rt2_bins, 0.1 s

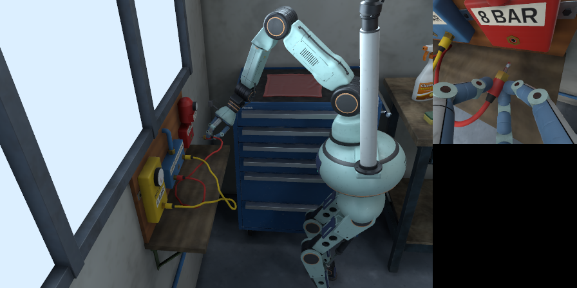R 539 10 912, 54 52 -66, 2 -79 -61, 8, tips 0 -27 144, 6 1 147, -3 0 146. Camera 75 1335 1753, 27 -80 -53, -96 -27 -7

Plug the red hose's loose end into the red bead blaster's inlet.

0 132 128 128 132 122 132 180 128 128 128 128 128 128 128 128 128
